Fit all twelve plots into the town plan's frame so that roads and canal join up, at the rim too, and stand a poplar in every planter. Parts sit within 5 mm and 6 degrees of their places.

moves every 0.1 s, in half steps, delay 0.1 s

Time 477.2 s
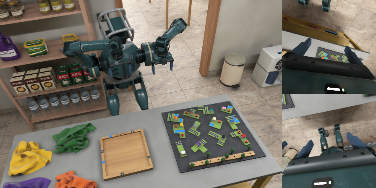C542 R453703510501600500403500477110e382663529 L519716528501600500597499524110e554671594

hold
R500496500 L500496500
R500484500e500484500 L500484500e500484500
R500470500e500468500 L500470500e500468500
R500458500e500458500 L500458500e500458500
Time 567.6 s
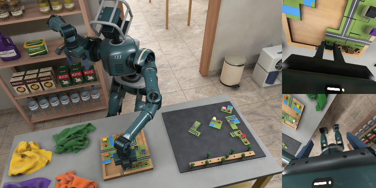C542 R398673497500600499414500551110e359634559 L461765386498600499598502521028e501706451

L500476500
L506456502500500500504
L516444509
L537450520500496500500
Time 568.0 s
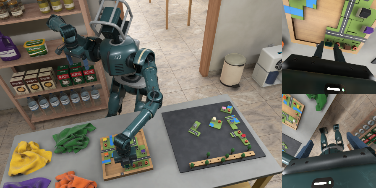C542 R398673496500600499414501551110e359634559 L462756387498600499598502521032e504702451

L567470537500490500500
L589488548502484501500
L598498553503482500500
L598500553501482498500
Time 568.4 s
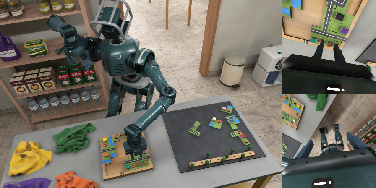C542 R398673496500600499414501551110e359634559 L477752395498600499596503529032e521701455

L597502554501480498500
L597502554502480501500
L595502553502480501500
L596502552501480498500
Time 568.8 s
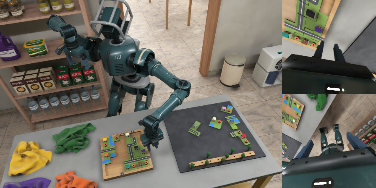C542 R398673496500600499414501551110e359634559 L499752407498600498590502543032e542701466

L596500552501482498500
L595500553502482501500
L597502554502480501500
L596502552501480498500
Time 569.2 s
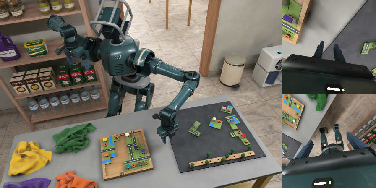C542 R398673497500600499414501551110e359634559 L523752420499600498582502557032e560698486

L593500552501480498500e544490575
L595500553500480500500e536492576
L596500552500482500500e532492581
L596502552500482500500e523490572
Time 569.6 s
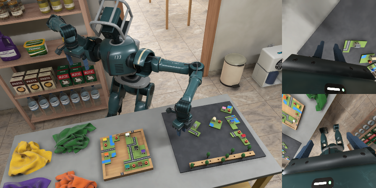C542 R398673496500600499414501551110e359635559 L541752430500600498574502568032e567696499

L595500550500480500500e520492574
L596500552501480498500e514494568
L596500552500480500500
L593502552500480500500
